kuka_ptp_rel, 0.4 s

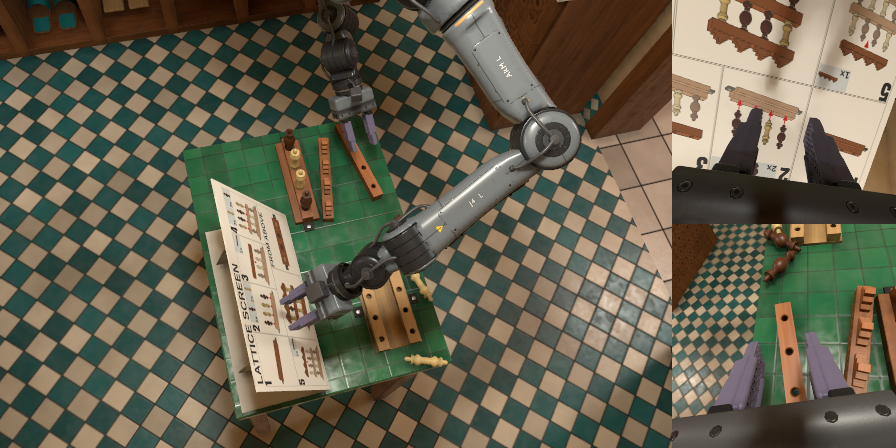R joints -41 -5 -56 98 12 -29 135, 83 236 905, 29 68 -67, 92 -39 0, 42. L joints 5 73 -32 99 -23 -2 62, 511 408 988, 63 -34 -70, 47 88 1, 43. Torso joints 576. Base. Camera 741 594 2156, -34 -20 -92, -66 75 8

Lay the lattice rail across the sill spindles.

R: PTP_REL {A1 0.93, A2 -0.40, A3 1.28, A4 -2.67, A5 -1.66, A6 1.66, A7 1.11}
